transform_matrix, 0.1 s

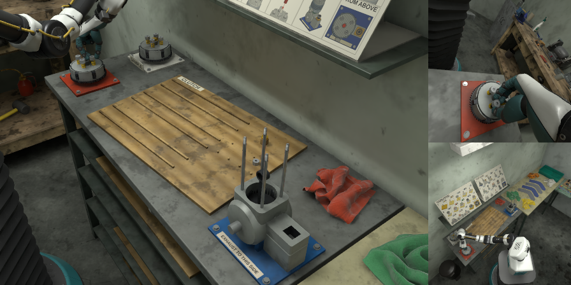R 526 -271 101, 0 0 -100, -11 99 0, 13, tips 15 32 125, 24 61 126, 6 60 126, -10 40 66, -22 39 59. Base. Camera -740 -844 759, 78 10 -61, 13 -99 0
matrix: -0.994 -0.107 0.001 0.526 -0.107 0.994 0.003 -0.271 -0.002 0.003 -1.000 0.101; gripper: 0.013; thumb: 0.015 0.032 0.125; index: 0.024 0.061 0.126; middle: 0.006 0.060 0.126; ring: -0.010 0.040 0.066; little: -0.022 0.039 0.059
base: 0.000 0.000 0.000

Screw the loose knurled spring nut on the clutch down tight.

matrix: -0.985 0.171 0.001 0.526 0.171 0.985 0.004 -0.271 0.000 0.004 -1.000 0.100; gripper: 0.000; thumb: 0.016 0.036 0.123; index: 0.024 0.060 0.125; middle: 0.006 0.058 0.125; ring: -0.010 0.040 0.065; little: -0.021 0.039 0.059
